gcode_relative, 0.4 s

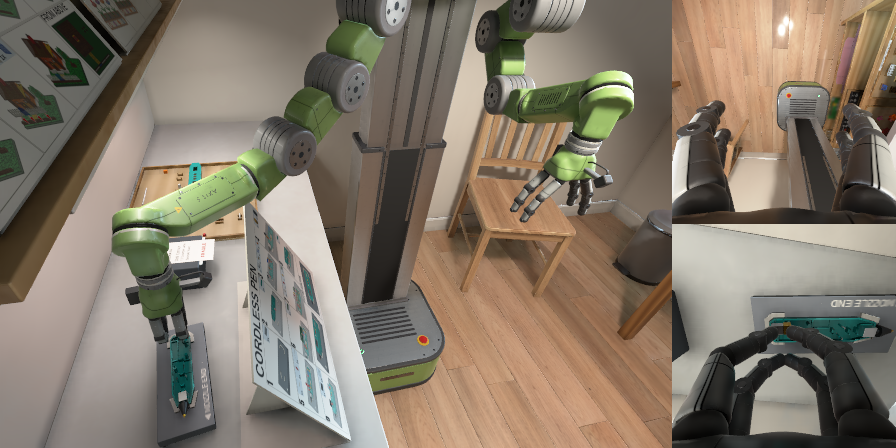R 389 -652 78, 1 -1 -100, 99 14 0, 8, tips 19 -13 146, 18 10 147, -18 6 146, -18 -5 146. L 350 172 252, 0 0 -100, 0 -100 0, 126, tips 18 74 147, 18 -74 147, -18 -74 147, -18 74 147. Base. Camera 895 -472 734, -75 21 -63, 23 97 5

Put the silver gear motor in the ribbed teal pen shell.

T1 G91 G1 X47.6 Y5.1 Z-3.1 A-4.3 B-3.1 C-0.4 S0.0
T2 G91 G1 X-1.1 Y-0.1 Z0.4
M100 (base) 0.5 0.1 0.0
